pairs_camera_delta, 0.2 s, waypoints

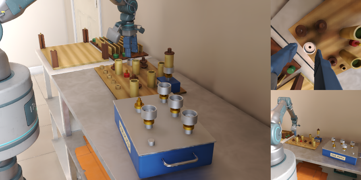R -35 -185 1565, 1 90 43, -48 38 -79, 56. Base. Camera 572, -1 -90 -43

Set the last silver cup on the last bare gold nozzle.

position x=+0 y=+3 z=+1 rotation rx=+0.3 ry=+0.2 rz=-0.1 | base forward=+0 left=+0 turn_left=+0.0
